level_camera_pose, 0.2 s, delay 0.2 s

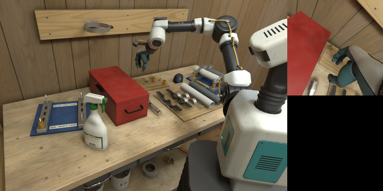R 22 440 995, 0 100 -1, -46 0 89, 36, tips 15 22 124, 24 73 125, 6 72 125, -10 40 66, -22 39 60. Base. Camera 666, 4 53 85, 100 -8 0
R506610499500600499454500589036t500500500i500500500m500500500r500500500l500500500 B500500500

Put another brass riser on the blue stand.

B455484441
